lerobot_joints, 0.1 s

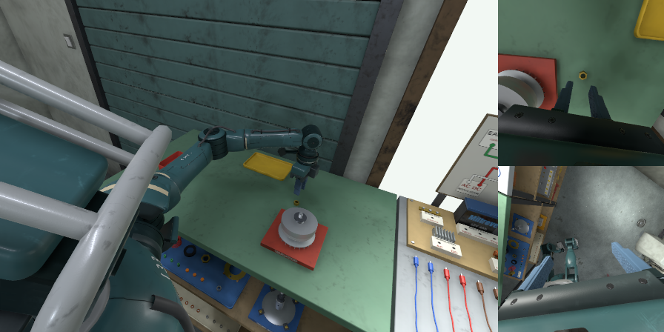R joints -15 133 38 94 -46 101 -151, 384 -317 322, 0 0 -100, 0 -100 0, 110. L joints 93 60 -86 73 89 -96 146, 518 441 83, 0 1 -100, 73 68 0, 31. Torso joints 334. Base. Camera 202 -155 633, 17 80 -58, 98 -18 4
{"right_j1.pos": -14.7, "right_j2.pos": 133.3, "right_j3.pos": 38.3, "right_j4.pos": 94.1, "right_j5.pos": -46.3, "right_j6.pos": 100.8, "right_j7.pos": -150.9, "right_grip.pos": 100, "left_j1.pos": 92.6, "left_j2.pos": 59.8, "left_j3.pos": -86.2, "left_j4.pos": 72.6, "left_j5.pos": 89.1, "left_j6.pos": -96.2, "left_j7.pos": 145.8, "left_grip.pos": 28, "t1.pos": 334.5, "forward.pos": 0.0, "left.pos": 0.0, "turn_left.pos": 0.0}

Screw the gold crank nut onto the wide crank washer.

{"right_j1.pos": -14.7, "right_j2.pos": 133.3, "right_j3.pos": 38.2, "right_j4.pos": 94.1, "right_j5.pos": -46.3, "right_j6.pos": 100.9, "right_j7.pos": -150.9, "right_grip.pos": 100, "left_j1.pos": 88.6, "left_j2.pos": 60.0, "left_j3.pos": -86.5, "left_j4.pos": 72.0, "left_j5.pos": 88.3, "left_j6.pos": -92.0, "left_j7.pos": 150.9, "left_grip.pos": 28, "t1.pos": 334.1, "forward.pos": -0.2, "left.pos": -0.1, "turn_left.pos": 0.0}
